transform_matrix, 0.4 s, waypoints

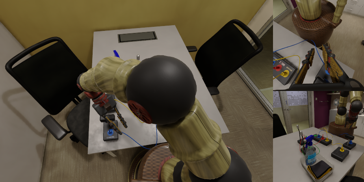R 228 285 198, -45 -49 -75, -73 69 -1, 29. Base. Head 3 58. Camera 43 200 851, 53 3 -85, 5 -100 0
matrix: -0.520 -0.728 -0.447 0.228 -0.538 0.686 -0.490 0.285 0.663 -0.014 -0.748 0.198; gripper: 0.029
base: 0.000 0.000 0.000
head: 0.054 1.013

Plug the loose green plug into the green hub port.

matrix: -0.812 -0.384 -0.440 0.273 -0.332 0.923 -0.193 0.197 0.480 -0.011 -0.877 0.218
base: 0.001 0.000 0.000
head: 0.051 1.013
